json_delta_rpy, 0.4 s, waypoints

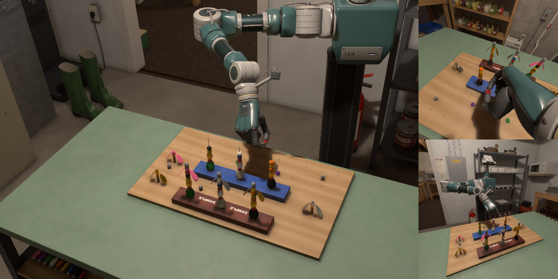R 524 -291 129, 13 44 -89, 96 -29 0, 3, tips 18 33 107, 19 57 108, 7 44 65, -10 42 58, -22 42 52. Base. Camera 1659 -247 1054, -77 -14 -62, -13 99 -6

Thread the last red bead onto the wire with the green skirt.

{"arm": {"position": {"x": 3.9, "y": -98.5, "z": 27.5}, "rotation": {"roll": 0.3, "pitch": 0.0, "yaw": -11.3}, "grip": 0.00, "thumb": {"thumb_x": 0.1, "thumb_y": 3.1, "thumb_z": -1.5}, "index": {"index_x": 0.7, "index_y": -4.5, "index_z": -2.2}, "middle": {"middle_x": 0.0, "middle_y": 0.1, "middle_z": 0.0}, "ring": {"ring_x": -0.2, "ring_y": 0.2, "ring_z": -0.1}, "little": {"little_x": 0.3, "little_y": 0.0, "little_z": -0.2}}}
